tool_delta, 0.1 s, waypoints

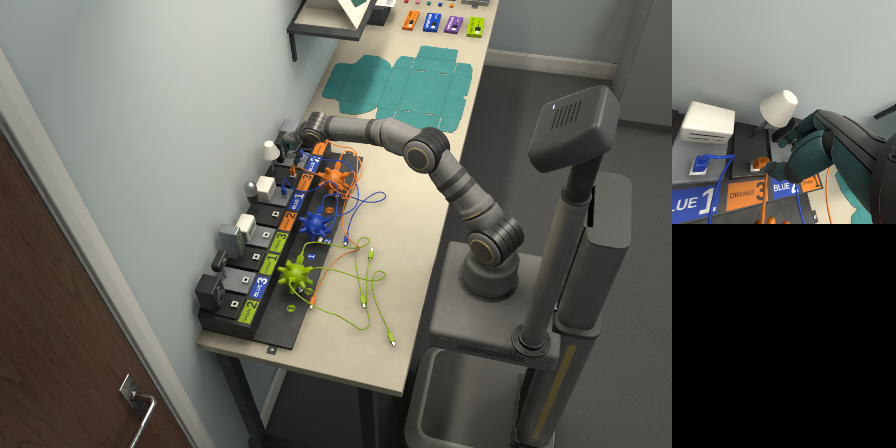R -216 1329 1358, -11 99 -2, -59 -5 81, 14, tips 12 21 104, 12 59 105, 6 36 62. Base. Camera 1491, -5 77 64, 100 7 0

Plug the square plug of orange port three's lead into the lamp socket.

R499499496496503527499t500500500i500500500m500500500 B500500500
